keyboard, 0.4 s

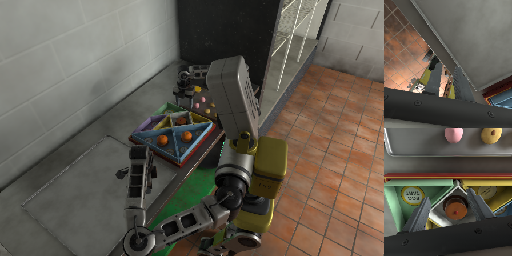R -55 938 1132, 0 100 -1, 94 0 -35, 65. L -188 900 573, 0 100 0, -14 0 99, 22. Base. Camera 1031, -1 70 71, 100 1 0

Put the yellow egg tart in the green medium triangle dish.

R> d26 f3 w86 e2
